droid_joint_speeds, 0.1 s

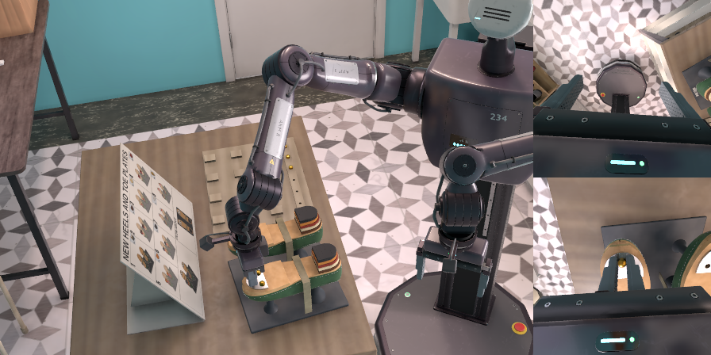R joints -51 141 22 81 -54 35 -6, 551 -404 969, 0 0 -100, -75 -66 0, 12. L joints 130 9 -118 84 -75 41 160, 511 34 1109, 0 0 -100, 0 -100 0, 110. Torso joints 730. Base. Camera 1447 171 2241, -64 -36 -67, -43 90 -8

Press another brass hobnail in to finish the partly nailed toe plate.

[0.00, 0.00, 0.00, 0.00, 0.01, -0.01, 0.00, 0.76, 0.00, 0.00, 0.00, -0.01, 0.00, 0.00, 0.00, 0.00, 0.000, 0.000, 0.000, 0.00]
